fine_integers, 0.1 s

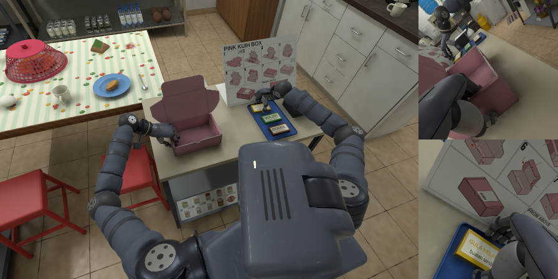R 666 -381 808, 0 -1 -100, 99 -13 1, 61, tips 15 9 124, 21 85 125, 4 85 125, -12 86 122, -26 84 111. L 577 114 805, -3 -22 -98, 12 97 -22, 4, tips 15 -38 123, 19 -57 125, 4 -57 124, -12 -55 120, -29 -56 110. Base. Camera 2 169 1596, 56 -22 -80, -34 -94 3
66584,-38117,80845,23520,20704,-24,6118,1520,856,12412,2099,8486,12514,421,8461,12533,-1211,8582,12175,-2644,8359,11066,57730,11429,80472,-1879,-31003,3461,386,1506,-3832,12326,1889,-5749,12503,396,-5687,12427,-1174,-5534,12008,-2890,-5592,10955,0,0,0

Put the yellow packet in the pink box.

66602,-38127,80586,23521,20695,-20,6141,1534,827,12412,2094,8512,12527,417,8454,12538,-1215,8585,12177,-2733,8763,10888,57738,11452,80331,-1854,-30995,3433,0,1564,-5895,11453,1975,-3881,11658,421,-5377,12289,-1162,-5188,11877,-2790,-5592,10955,-7,0,-1
